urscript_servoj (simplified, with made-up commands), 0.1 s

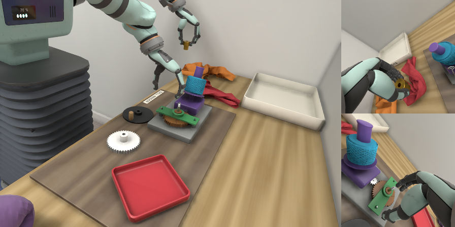R joints 114 24 -102 89 -136 74 -102, 549 62 882, -1 0 -100, 100 4 -1, 59, tips 12 4 104, 18 75 106, 4 75 105. L joints 132 86 -124 127 87 -77 119, 493 301 972, 0 0 -100, -90 -43 0, 21, tips 13 -21 105, 18 -54 105, 4 -55 105. Torso joints 192. Base. Camera 791 -440 1141, -34 78 -52, 88 46 11
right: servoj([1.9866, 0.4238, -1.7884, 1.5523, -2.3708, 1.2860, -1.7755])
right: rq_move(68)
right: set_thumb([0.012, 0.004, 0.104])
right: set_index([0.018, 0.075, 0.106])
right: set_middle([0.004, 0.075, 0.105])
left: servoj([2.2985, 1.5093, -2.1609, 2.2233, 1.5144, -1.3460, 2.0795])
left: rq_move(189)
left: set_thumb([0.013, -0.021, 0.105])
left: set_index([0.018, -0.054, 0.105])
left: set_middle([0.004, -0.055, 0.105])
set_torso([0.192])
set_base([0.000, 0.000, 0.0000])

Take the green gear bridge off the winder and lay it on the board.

right: servoj([1.9552, 0.3849, -1.7828, 1.3951, -2.3256, 1.2270, -1.8671])
right: rq_move(67)
right: set_thumb([0.013, 0.003, 0.105])
right: set_index([0.018, 0.076, 0.106])
left: servoj([2.3003, 1.5110, -2.1608, 2.2252, 1.5157, -1.3477, 2.0798])
left: rq_move(236)
left: set_thumb([0.015, -0.035, 0.102])
left: set_index([0.017, -0.045, 0.102])
left: set_middle([0.003, -0.050, 0.104])
